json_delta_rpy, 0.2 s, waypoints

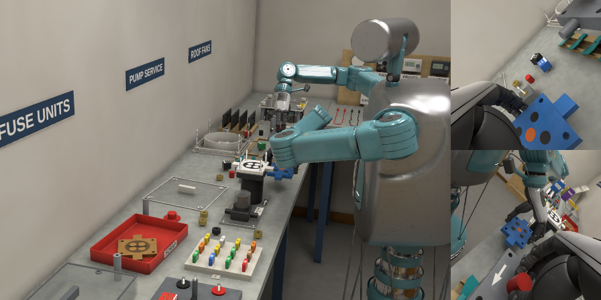R 446 -350 154, -1 0 -100, 1 100 0, 19, tips 15 30 124, 24 64 125, 6 64 125. L 407 -151 74, 1 0 -100, -100 1 -1, 78, tips 15 -2 126, 24 -95 126, 6 -95 125. Base. Camera 184 1537 699, 23 -92 -32, -97 -26 4

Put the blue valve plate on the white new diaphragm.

{"right": {"position": {"x": -0.4, "y": 0.1, "z": 0.5}, "grip": 0.04, "thumb": {"thumb_x": 2.1, "thumb_y": 14.2, "thumb_z": -4.1}, "index": {"index_x": -1.9, "index_y": -8.5, "index_z": -2.9}, "middle": {"middle_x": 0.2, "middle_y": -6.2, "middle_z": -2.0}}, "left": {"position": {"x": 2.2, "y": 0.3, "z": 21.0}, "rotation": {"roll": 0.1, "pitch": 0.0, "yaw": 0.0}, "grip": 0.66, "thumb": {"thumb_x": 1.0, "thumb_y": -29.1, "thumb_z": -1.3}, "index": {"index_x": -1.0, "index_y": 15.5, "index_z": 0.6}, "middle": {"middle_x": -0.1, "middle_y": 14.5, "middle_z": -0.9}}, "base": {"forward": 0.0, "left": 0.1, "turn_left": 0.0}}
